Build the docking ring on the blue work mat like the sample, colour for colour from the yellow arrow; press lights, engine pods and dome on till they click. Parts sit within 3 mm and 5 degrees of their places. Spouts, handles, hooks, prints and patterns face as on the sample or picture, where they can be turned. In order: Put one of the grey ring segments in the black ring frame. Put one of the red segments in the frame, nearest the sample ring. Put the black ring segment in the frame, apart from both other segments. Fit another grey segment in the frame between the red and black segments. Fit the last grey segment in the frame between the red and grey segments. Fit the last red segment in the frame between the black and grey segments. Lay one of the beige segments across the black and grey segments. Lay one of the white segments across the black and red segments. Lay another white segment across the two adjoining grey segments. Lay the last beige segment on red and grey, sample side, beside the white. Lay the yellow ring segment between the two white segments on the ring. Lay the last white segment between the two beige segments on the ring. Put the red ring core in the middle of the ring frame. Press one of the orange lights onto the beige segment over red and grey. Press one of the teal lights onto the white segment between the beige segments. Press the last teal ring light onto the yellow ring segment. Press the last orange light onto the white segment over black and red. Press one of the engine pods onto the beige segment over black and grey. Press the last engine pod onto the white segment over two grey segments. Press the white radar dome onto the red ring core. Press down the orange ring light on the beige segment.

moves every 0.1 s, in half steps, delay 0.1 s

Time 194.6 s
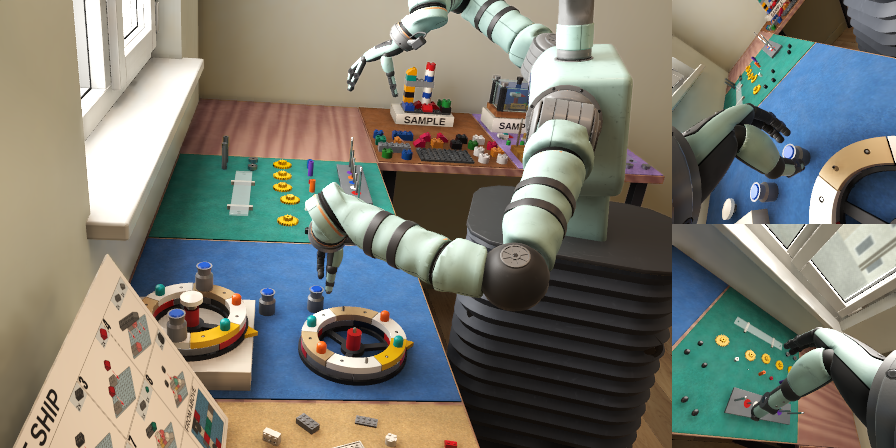C526 R531595618500600500404500527081t513490603i518589604m503590605e584547681 L511654510500600500510500401037t512486604i518436605m503436605e573610446

L487502509
L496500505
L501498502
hold
hold
L503512500
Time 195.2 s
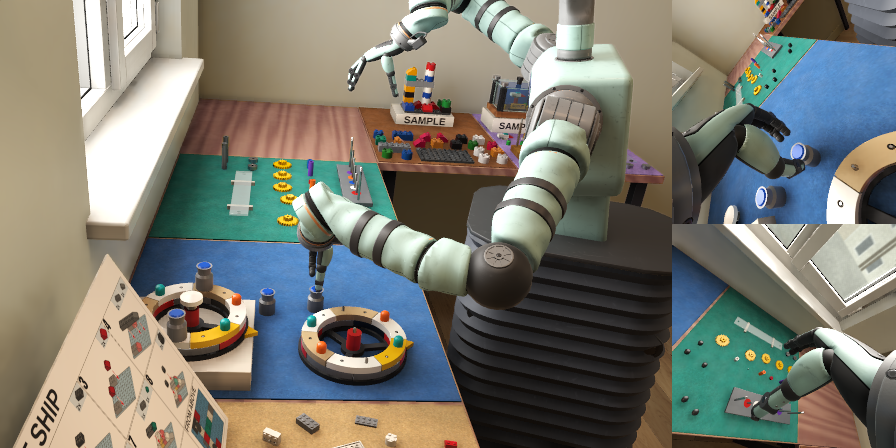C526 R531595618500600500404500527081t513490603i518589604m503590605e585547681 L508655512500600500508500400038t512486604i518436605m504435605e568612449

L503526500t500497500i500502500m500503500e504524512
L503528500t500495500i500504500m500505500e502526513
L503524500i500504500
L501512502t500496500i500504500m500505500
Lt500496500i500504500m500505500
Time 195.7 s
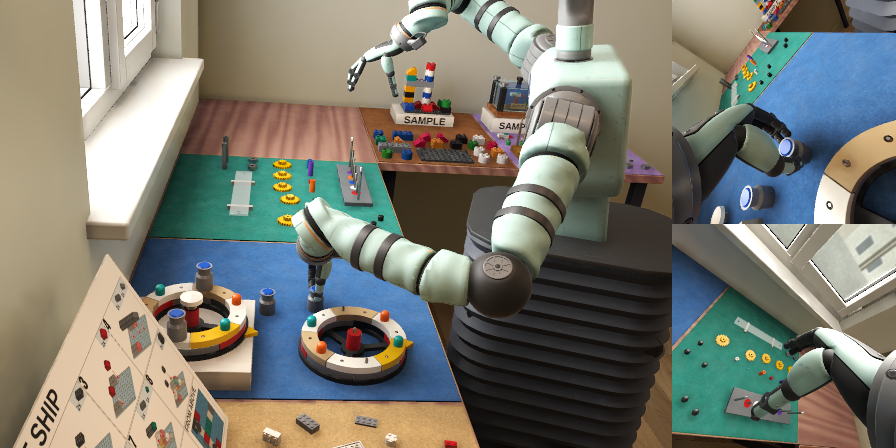C526 R531595618500600500404500527081t513490603i518589604m503590605e584547681 L508661512500600500508500400030t512482604i518440605m504440605e569617451

Li500504500m500505500
Lt500497500i500504500m500505500
Lt500497500i500504500m500505500
Lt500496500i500504500m500505500
Lt500501500i500504500m499500500
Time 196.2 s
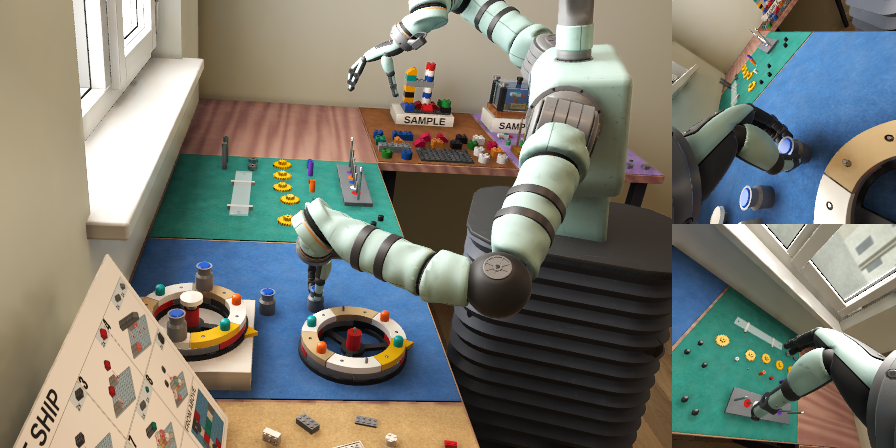C526 R531595618500600500404500527081t513490603i518589604m503590605e584547681 L508661512500600500508500400020t513478604i518445605m504447606e569617451

L503498500m500499500
Lt501493499i500503499m500503499
Lt501487497i500505498m500505498
L503486500t501491498i500502499m500503499
L504468499t501491498i500504499m500504499
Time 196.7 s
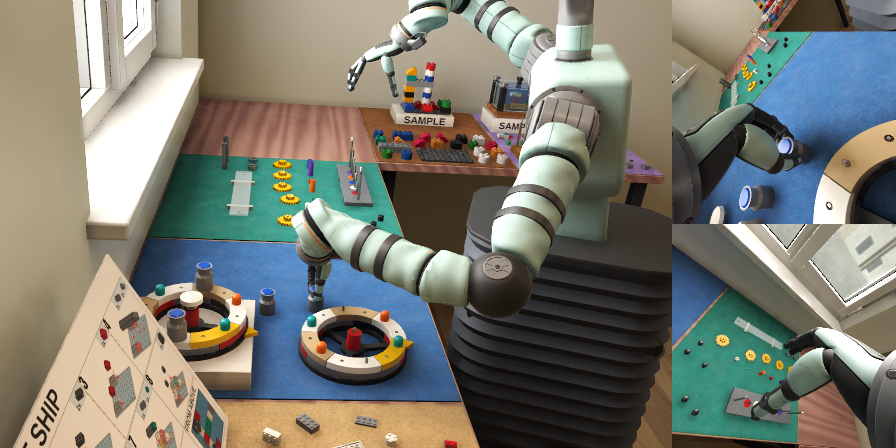C526 R531595618500600500404500527081t513490603i518589604m503590605e584547681 L508661512500600500508500400017t513477604i518447605m503447605e569617451

L511454492t501490497i499506498m501505498
L524446478
L539452465t501489497i499507498m500506498
L550468454t501487497i500508498m500506498
L546486457t501486496i500509497m500507497
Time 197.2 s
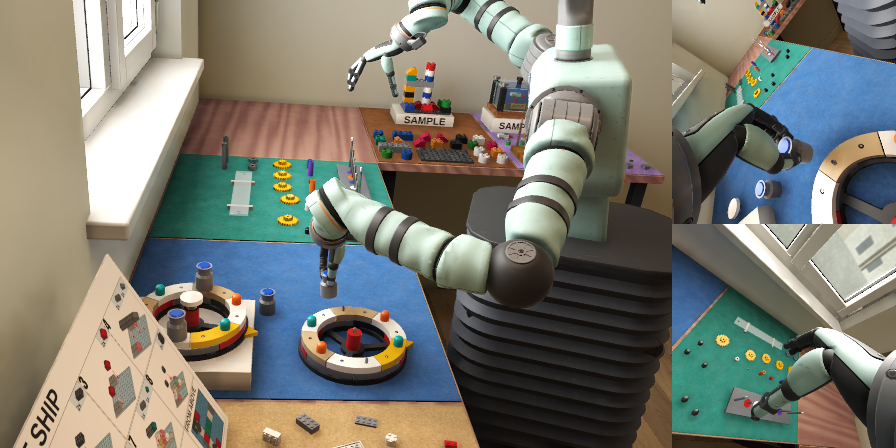C526 R531595618500600500404500526081t513490603i518589604m503590605e585547681 L514650506500600500508500400017t513476604i518447605m503448606e573608445

L532502472t501484496i499510497
L517508485
L506506495t500489497i499506498m501505498
L504502499
hold
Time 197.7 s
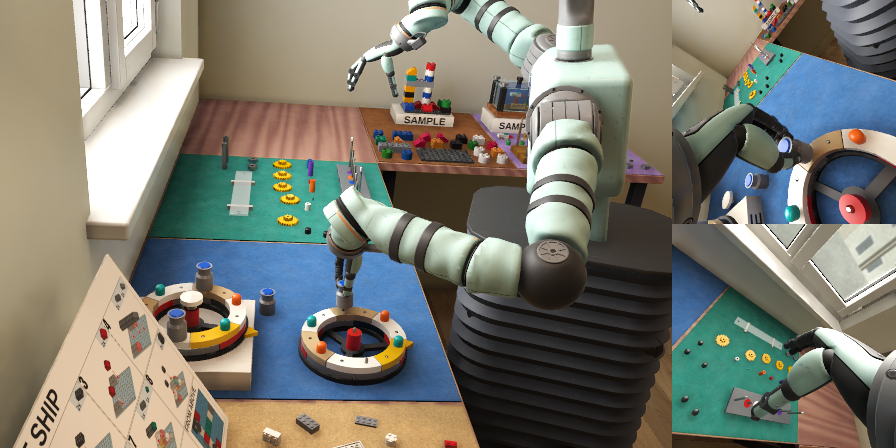C526 R531595618500600500404500527081t513490603i518589604m503590605e584547681 L520651500500600500508500400016t513476604i517447605m503448605e582606441

hold
hold
hold
hold
L503496498501500509500e515516504
L505496496505500516500
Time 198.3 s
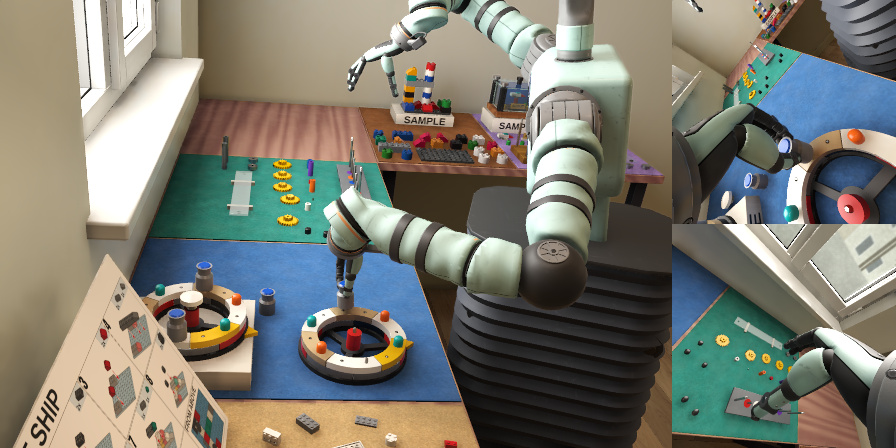C526 R531595618500600500404500527081t513490603i518589604m503590605e584547681 L520651500499600500508501400017t513477604i517447605m503448605e582606441

L504498499505500511500
L503502500
L501502502
L501502502
L503504500
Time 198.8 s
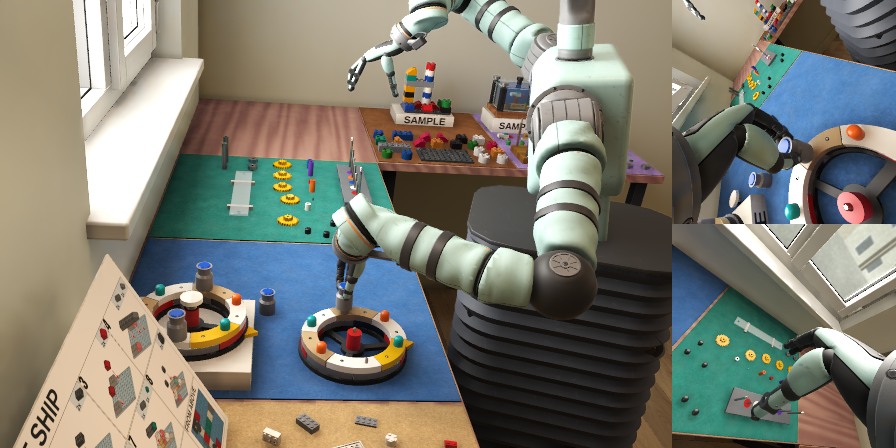C526 R531595618500600500404500527081t513490603i518589604m503590605e585547681 L520652499493600503508504400017t513477604i517447605m503448605e586609441

L503504500
hold
hold
hold
L503502500498500501500t500484495i500510497m500508497
L504506499t500480494i500512496m500509497
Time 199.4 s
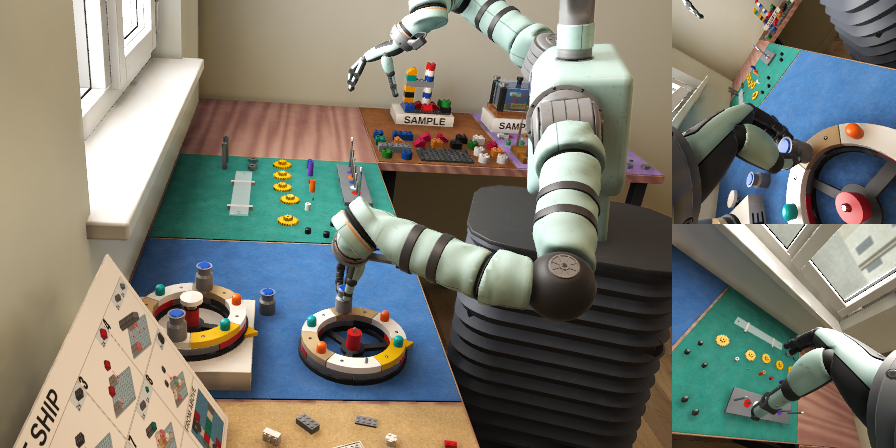C526 R531595618500600500404500527081t513490603i518589604m503590605e585547681 L520653499493600503508504400017t513476604i517447605m503447606e587610442

L503508498500500503500t501480493m500509496
L503514498t501478492i499514495m501510496
L502516496t502476490i499516494m501512495
L502520496t503473489i499517493
L502526496
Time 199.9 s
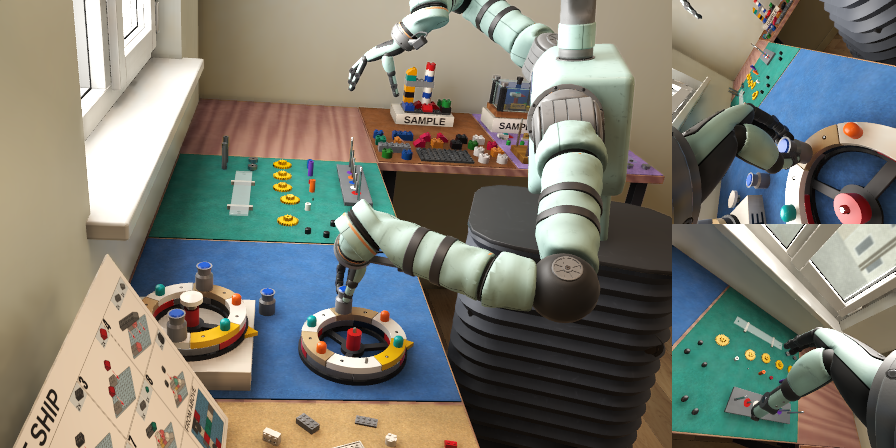C526 R532595619500600500404500527081t513490603i518589604m503590605e584547681 L520654500491599503508504400015t512475604i518448605m503447605e588611442

L502530496t504472488m501511496
L502530496497502500500
hold
L501530494499500498500
hold
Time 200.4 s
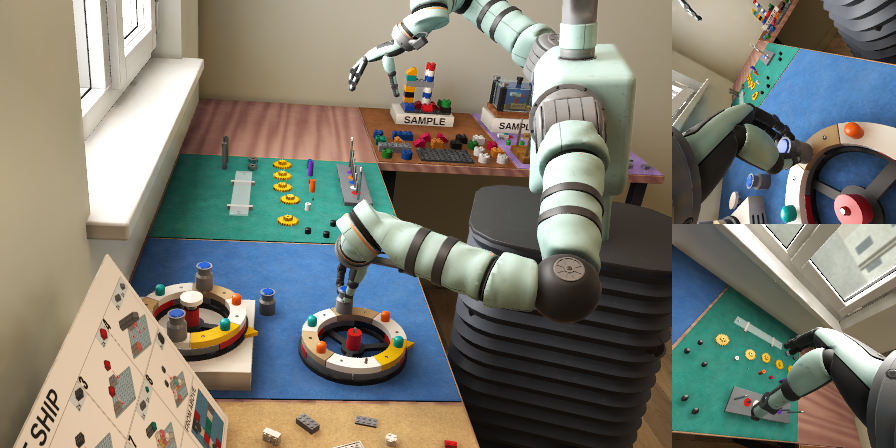C526 R532595619500600500404500526081t513490603i518589604m503590605e584547681 L520654500489599504507505400015t512476604i520449605m503448605e588612442

hold
L503522498t502485496i498508497m500506498
L507512503t500500501i500501500m500501500
L507504503t500501500i500499500m500499500
L507496503t501501500i501498500m500498500
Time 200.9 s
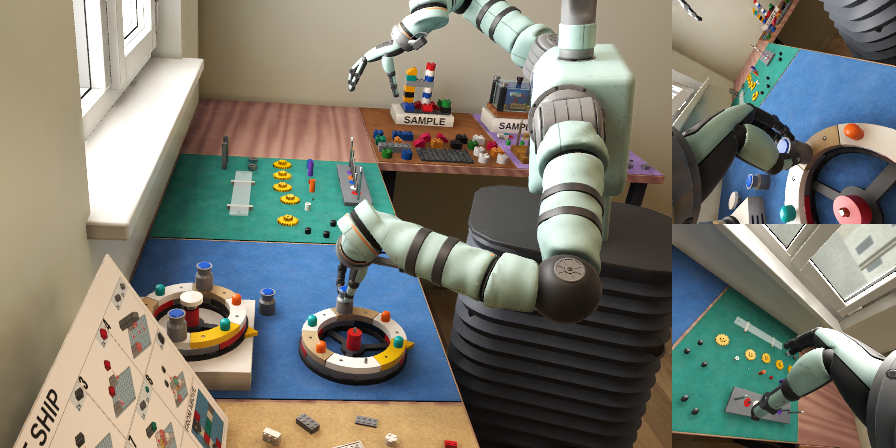C526 R531595618500600500404500527081t513490603i518589604m503590605e584547681 L521654500490599504507504400016t512477604i519450604m502448605e588612442

L507494503t501501499i501497500m500497500
L502490503t501502500i500497500m500497500
L491476501500498500500t501507500i500490501m500491501
L477462502499494498500t501509500i499490500m501491500
L447466509499484496500i498492500m501493500
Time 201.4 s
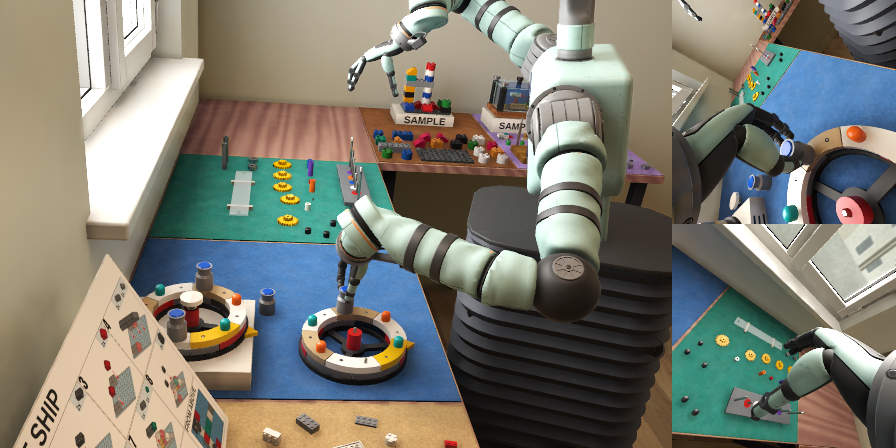C526 R531595618500600500404500527081t513490603i518589604m503590605e585547681 L520652500490599503508504400026t512482604i520444605m503443605e587610441

L420480516498474494500t500502500i498496500e428498520
L406490521499468491500t500499500e419506531
L402496522499466491500e419508539
L408506520498468494500
L421518517499472496500
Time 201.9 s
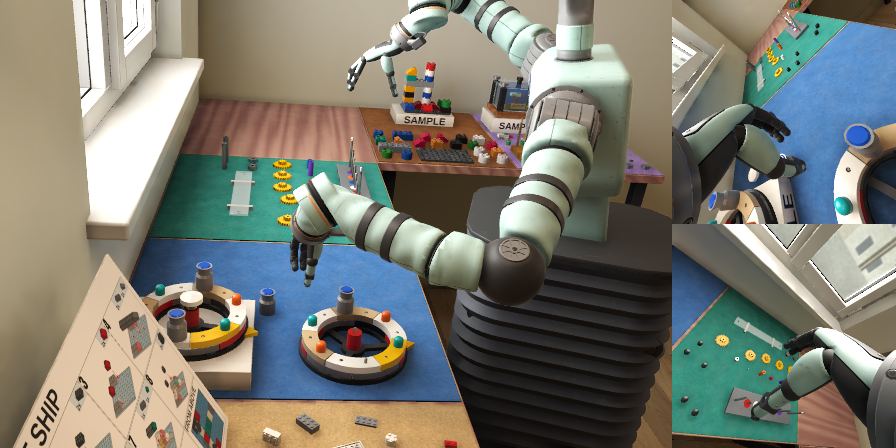C526 R531595618500600500404500527081t513490603i518589604m503590605e584547681 L498647504498600500531501405038t513487604i518436605m503436605e569608447

L452526512500482497500
L480530507500492500500
L495520504
L501506502
L503500500
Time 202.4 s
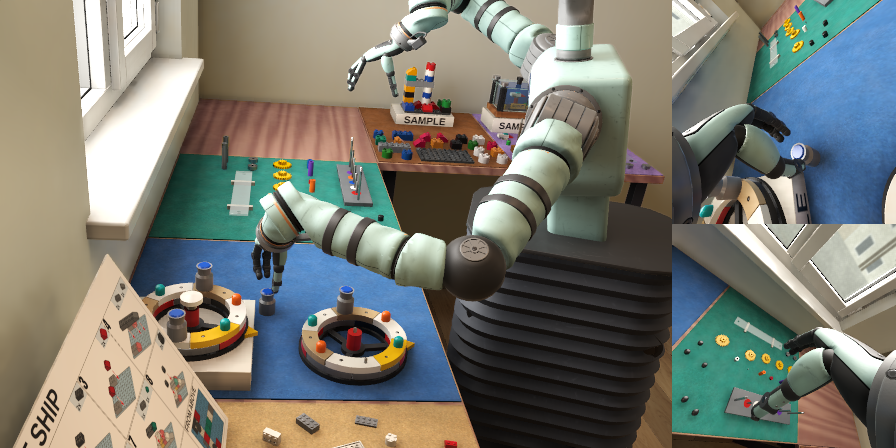C526 R531595618500600500404500527081t513490603i518589604m503590605e585547681 L486654507501600500545500410038t513486604i518436605m504436605e560612454

hold
L501498502
hold
hold
L503510500
L503524500501498502500t500497500i500502500m500502500
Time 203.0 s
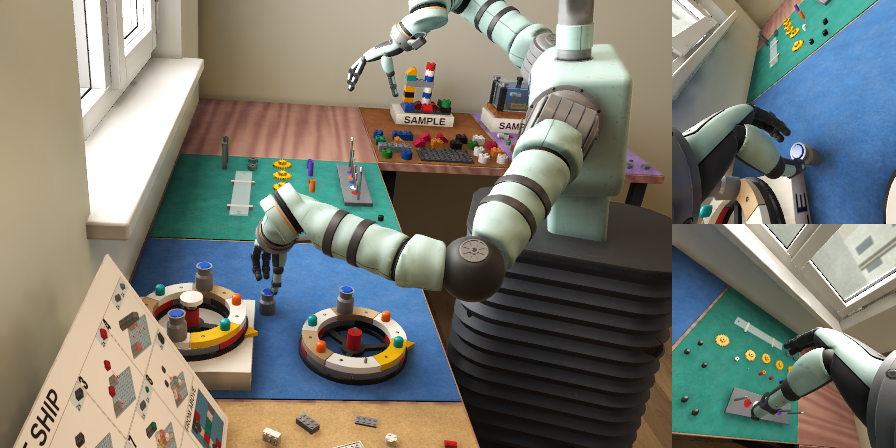C526 R531595618500600500404500527081t513490603i518589604m503590605e585547681 L486655507500600500545500410038t513486604i518436605m504436605e560613454

L503528500t500495500i500505500m500505500
L503524500
L503512500t500496500i500504500m500505500
Lt500496500i500504500m500504500
Li500504500m500504500
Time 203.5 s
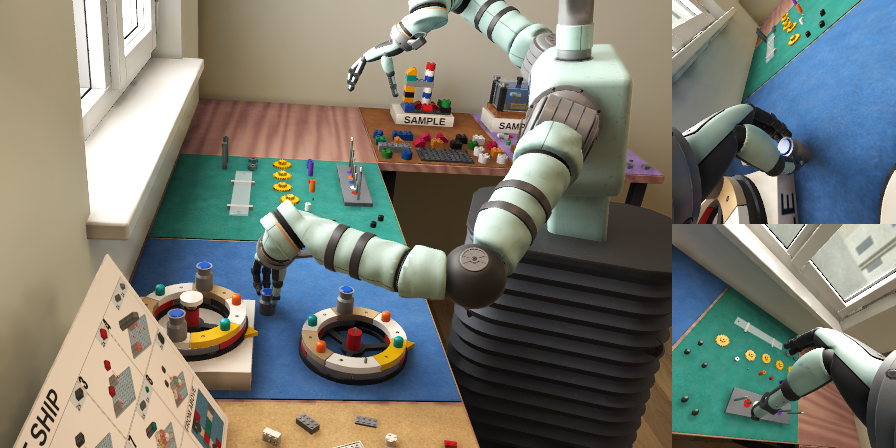C526 R531595618500600500404500527081t513490603i518589604m503590605e585547681 L486661507500600501545501411027t513481604i518441605m504442605e562616456

Lt500497500i500504500m500505500
Lt500497500i500504500m500504500
Lt500496500i500504500m500505500
Lt499501500i500505500m500499500
Lt500498500i500501500m500501500
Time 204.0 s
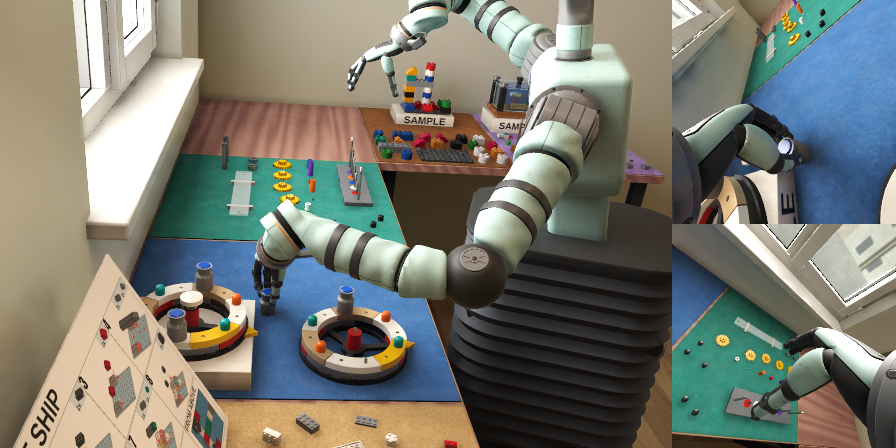C526 R531595618500600500404500527081t513490603i518589604m503590605e585547681 L486661507500600501545501411019t513478605i518447605m504447605e562616456

L501494502t500491498i500504499m500502499
L503476500t501486497i499505498m500504499
L506454498t501490498
L515440489t501490497i499506497m500504498
L525436477
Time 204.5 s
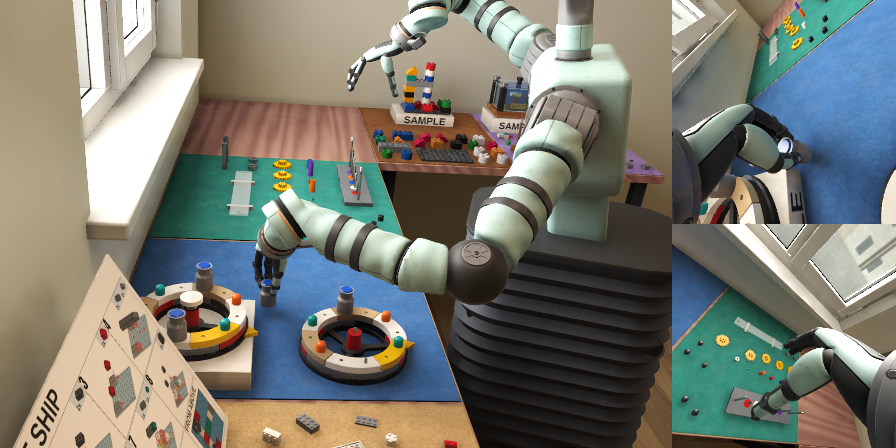C526 R531595618500600500404500527081t513490603i518589604m503590605e585547681 L487655506500600500545501411017t513477604i517447605m503447606e561614454

L541446461t501489497i500507498m500505498
L555458446t501487496i500508498e551468458
L565474436t501485496i500509498m501506498e566474457
L573486430499502498500i500509497e575476460
L575494426t501485496i499510497m501507498
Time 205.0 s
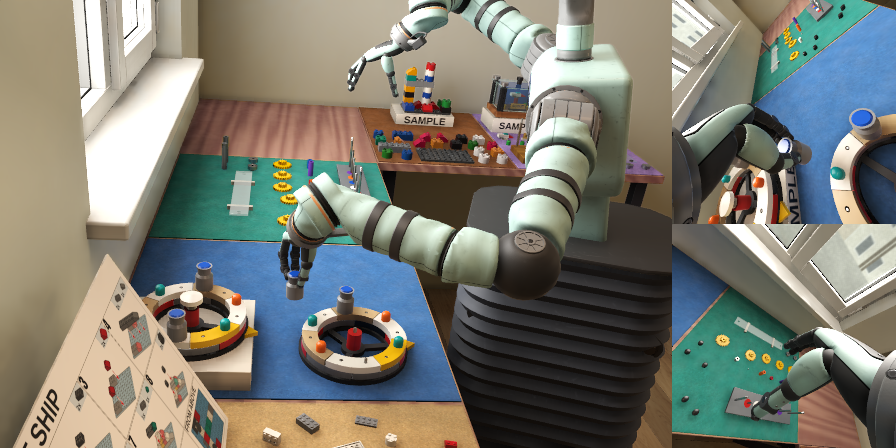C526 R531595618500600500404500526081t513490603i518589604m503590605e585547681 L500644492499600500545501411016t513476604i518448605m503447605e574604443

L576496425
L576500425
L576500425
L572506428
L563516437
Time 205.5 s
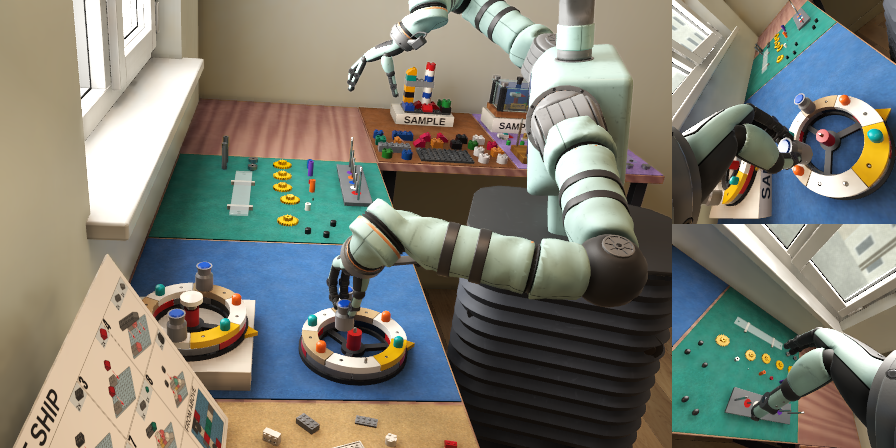C526 R531595618500600500404500526081t513490603i518589604m503590605e585547681 L521644472499600500545501411016t513476604i517448605m504447606e598600436

L542526459
L522530482
L508520494t501487496i500508497m500506497
L503506498t501489497i500506498m500505498
L503500500
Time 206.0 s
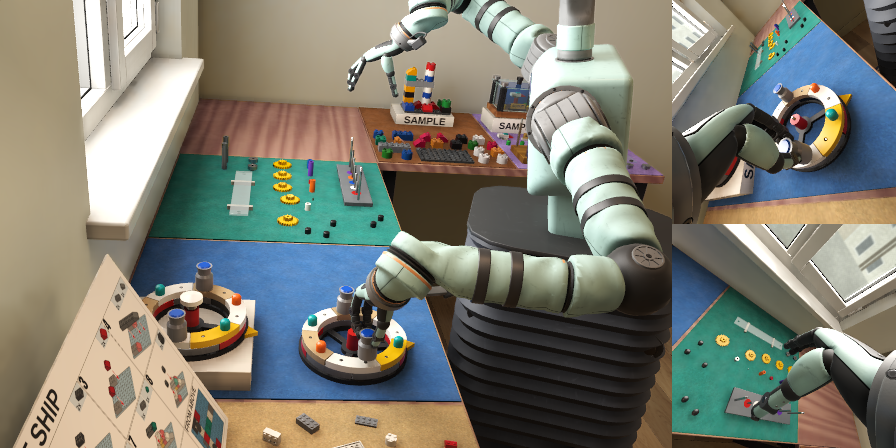C526 R531595618500600500404500527081t513490603i518589604m503590605e584547681 L528650464500600500545500411016t513477604i518449605m503447605e608603437

hold
hold
hold
hold
L504498502499500506500
L505498504499500508500
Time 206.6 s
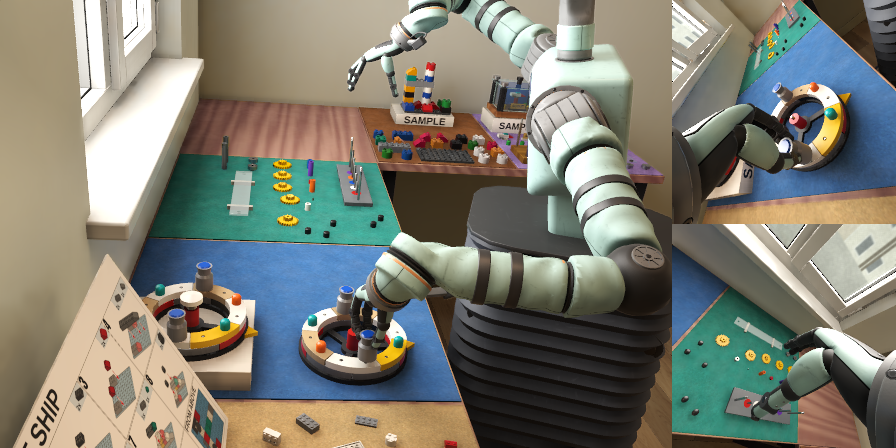C526 R531595618500600500404500527081t513490603i518589604m503590605e584547681 L528651464500600500545500411016t513477604i518448605m503447605e608603437

L504498502499500506500
L503500500500500503500
L503502500
L501502502
L501504502
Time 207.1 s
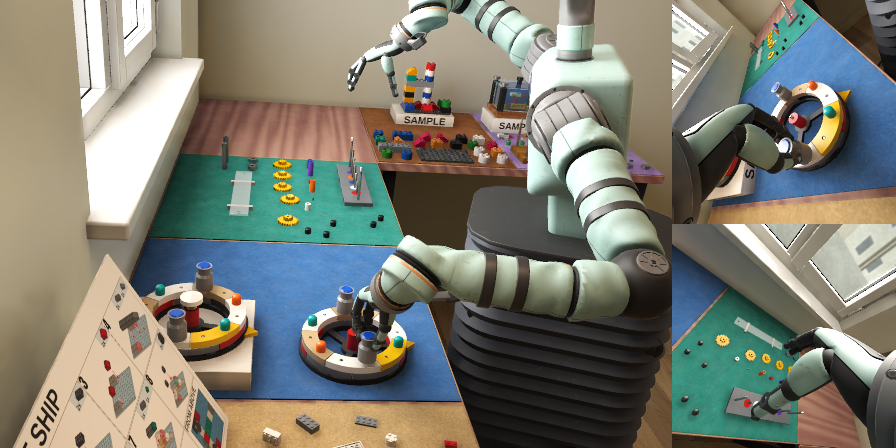C526 R531595618500600500404500527081t513490603i518589604m503590605e584547681 L528651464496600499545501411016t513477604i518448605m503447605e611605438

L503506500t501487497i499507498
Lt501486496i499508497m500506498
Lt501484495i500509497m500507497
Li500509497
hold
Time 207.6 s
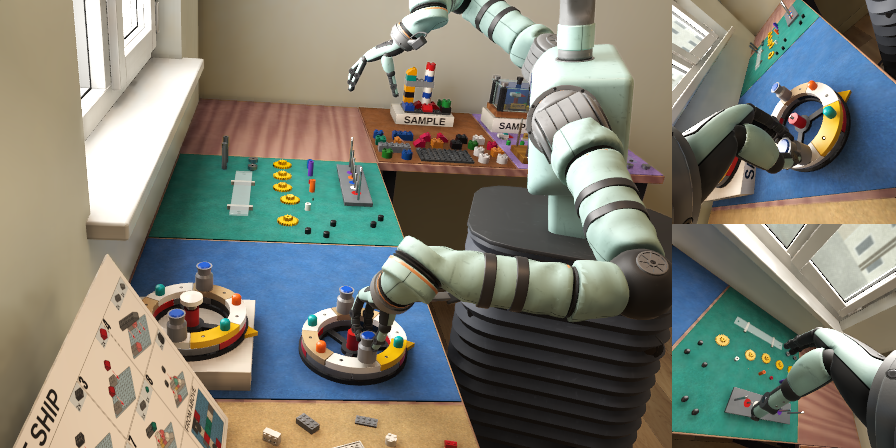C526 R531595618500600500404500527081t513490603i518589604m503590605e584547681 L528652464496600499545501411015t513476604i518449605m503447605e610606438

hold
L503498500
L503494500
L502492499
L501490502t500490497i499505498m501506498
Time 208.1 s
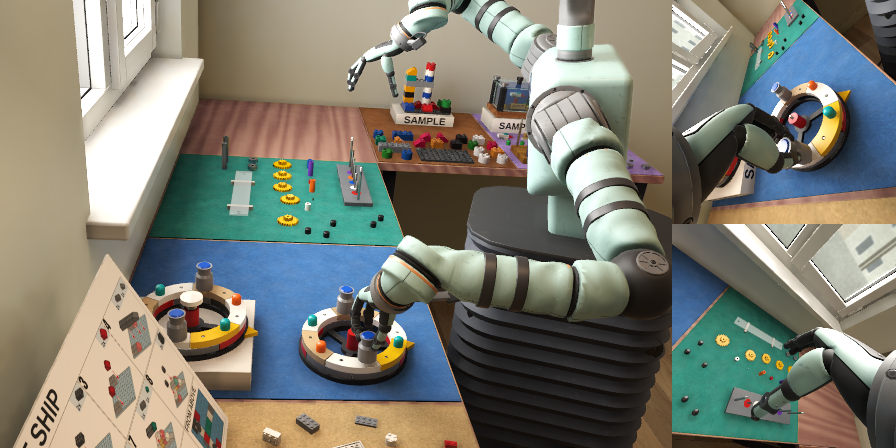C526 R531595618500600500404500527081t513490603i518589604m503590605e584547681 L528652464496600499545501411015t513476604i518449605m503447605e611605438

L502490503
hold
L503496500
hold
hold
hold
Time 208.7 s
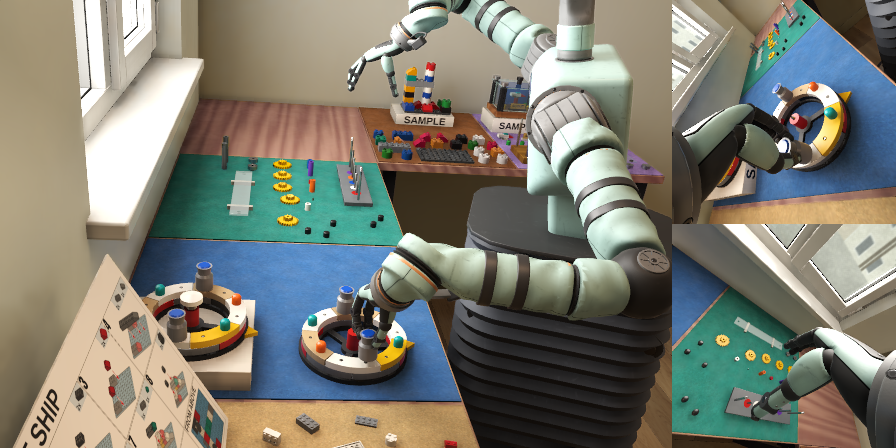C526 R531595618500600500404500527081t513490603i518589604m503590605e584547681 L528651464496600499545501411016t513476604i518449605m503447605e611605438

hold
L504498502500500507500
L504500502501500514500
L504502502500500510500e514524512
L503502500
L503500500
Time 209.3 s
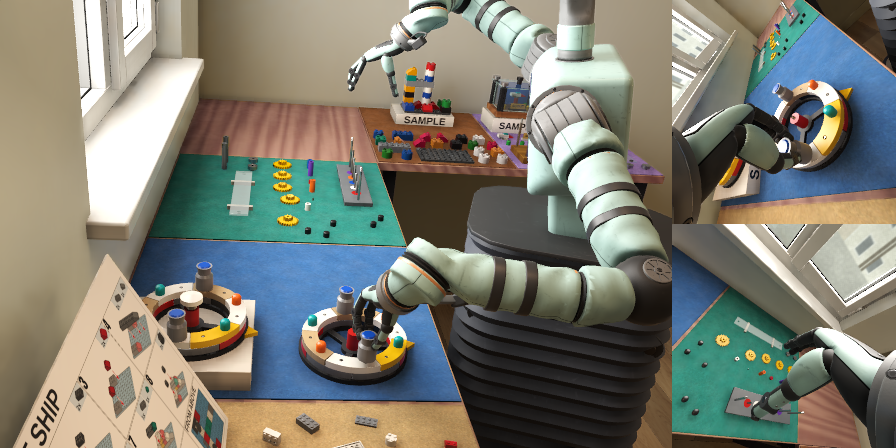C526 R531595618500600500404500527081t513490603i518589604m503590605e584547681 L529651464489599500544504411016t513476604i518449605m503447605e613608440

L503502500
L503504500
L503504500
hold
hold
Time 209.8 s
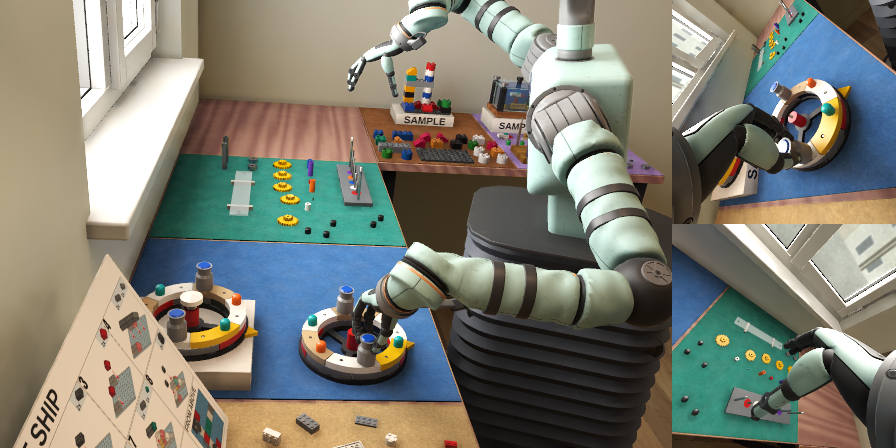C526 R531595618500600500404500527081t513490603i518589604m503590605e584547681 L529653464489599500544504411016t513476604i518449605m503447605e614609440

hold
L503502500498500501500t500484495i499509497m501508497
L502508499t501481494i499511497m501509497
L502510499i499511496
L502514499t501478492i499513495m501510496
L502518496t502475490i499515494m501511495
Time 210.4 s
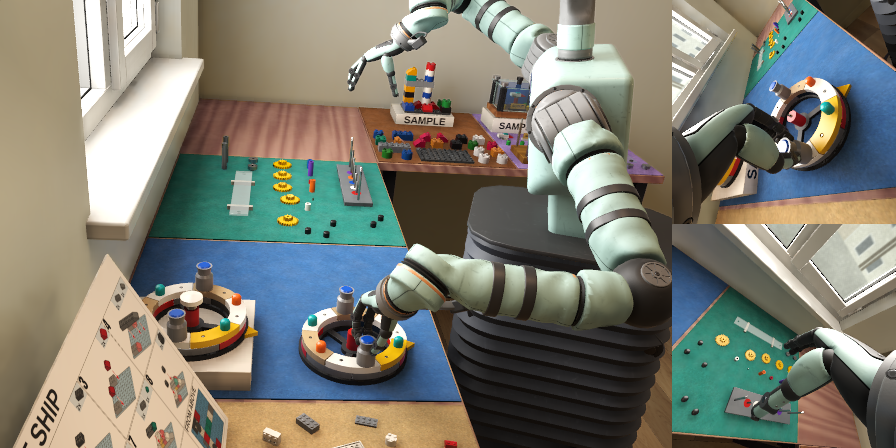C526 R531595618500600500404500527081t513490603i518589604m503590605e584547681 L528654464488599499544504411015t513476604i517449605m503447605e614610441

L502522496t503472488i500517493m500511496
L502528496i500517493
L502532496499500498500
hold
L501530494
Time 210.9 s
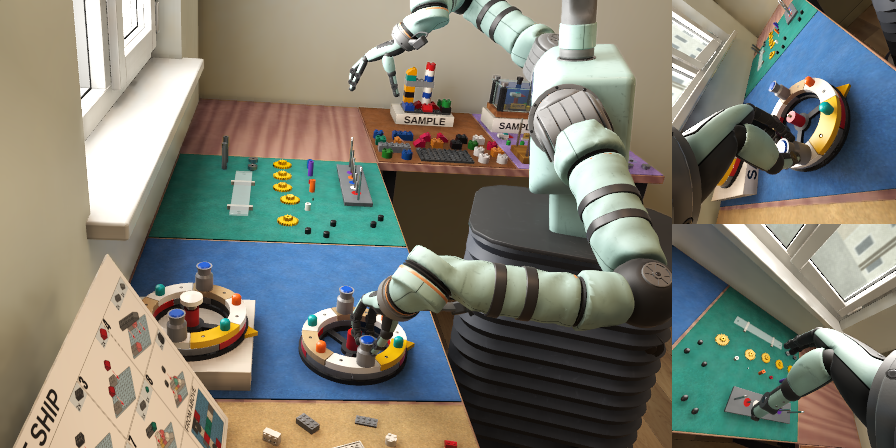C526 R532595619500600500404500526081t513490603i518589604m503590605e584547681 L529654464487599499544505411014t512476604i519450605m502447604e614611441

hold
hold
L504522499t502486496i498508497m501506499
L507512503t500501500i500501500m500501500
L506504505i500499500m500499500
L506496505t500501500i501498500m500498500
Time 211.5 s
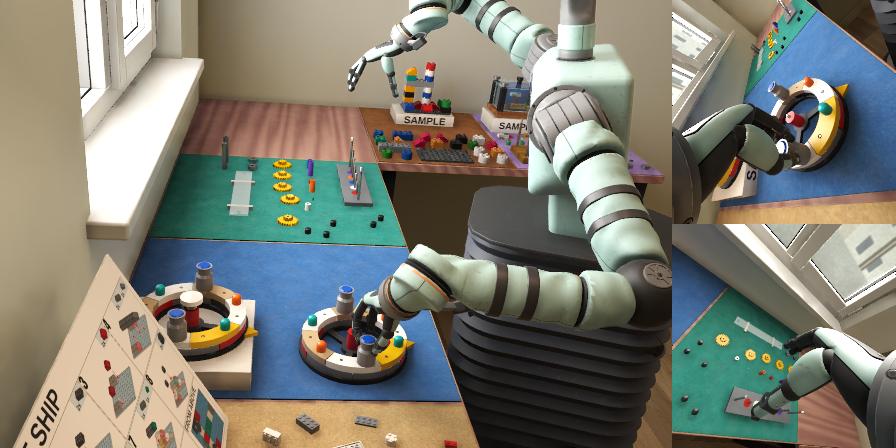C526 R531595618500600500404500526081t513490603i518589604m503590605e584548681 L529654465488599499544504411016t511477604i519450605m501446604e614611441

L505492504t501501500i501497500m500497500
L502490503t501502500i500496500m500497500
L494472502t501508500i500489500m501492500
L484456505500498500500t501510501i499489501m501493501
L461454521502492499500t501509501i499491501m501494501
